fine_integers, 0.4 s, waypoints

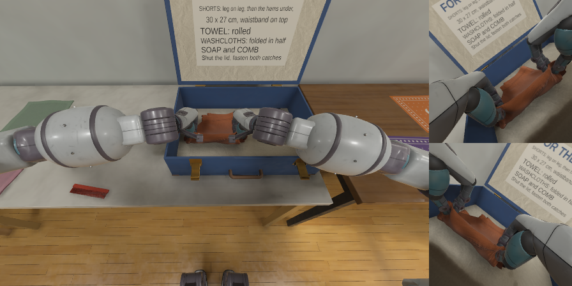R 599 -97 117, 13 3 -99, 98 17 14, 1, tips 22 52 151, 29 73 155, 7 72 154. L 602 89 120, 14 -3 -99, -97 17 -15, 1, tips 20 -49 152, 25 -69 154, 5 -70 153. Base. Head 0 54. Camera 193 0 622, 58 0 -81, 0 -100 0
59869,-9673,11651,19665,23369,1707,70,2246,5173,15140,2926,7335,15469,652,7232,15394,60217,8937,11956,-19571,23342,-1798,69,2024,-4872,15241,2532,-6932,15441,542,-7030,15338,0,0,0,7,9498

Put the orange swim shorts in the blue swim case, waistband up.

57102,-9770,8967,19956,23725,905,0,2549,8154,13711,2893,4857,14403,684,6156,14882,57580,9083,9371,-19869,23702,-991,11,2622,-8275,13623,2904,-4520,14372,634,-6014,14886,1,22,1,7,9524
